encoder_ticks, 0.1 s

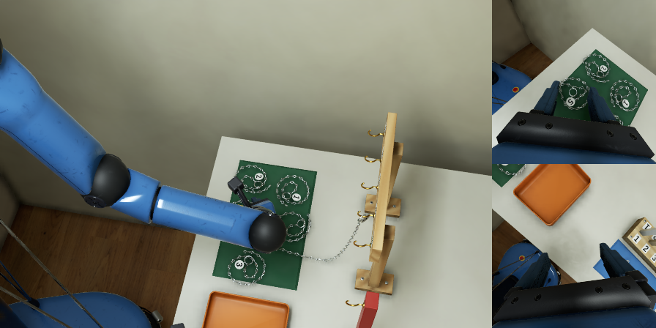R joints -28 0 102 4 -80 142, 464 4 99, 31 24 -92, 88 -44 18, 94. L joints 9 18 63 -35 -106 -58, 432 394 54, -46 49 -74, 73 69 0, 55. Torso joints 769. Camera 758 -260 1422, -22 48 -85, 93 38 -3
1731,2051,3214,2093,1136,3668,94,2148,2258,2770,1651,844,1391,55,769

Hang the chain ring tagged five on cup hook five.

1731,2051,3214,2093,1136,3668,94,2157,2261,2764,1660,846,1401,52,769
